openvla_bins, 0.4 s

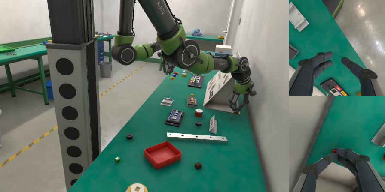R 461 63 1000, -8 91 40, -97 3 -25, 0, tips 0 -9 145, 12 8 147, -12 8 147. L 143 -158 1281, -5 91 40, -48 -38 79, 20, tips 0 19 146, 12 -18 147, -12 -18 147. Base. Camera 490, 5 -91 -40

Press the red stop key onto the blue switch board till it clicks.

57 118 118 127 160 141 0 128 128 128 128 128 128 128 128 128 128 128 128 128 128 128 41 128 128 128 128 128 128 128 128 128 128 128 128
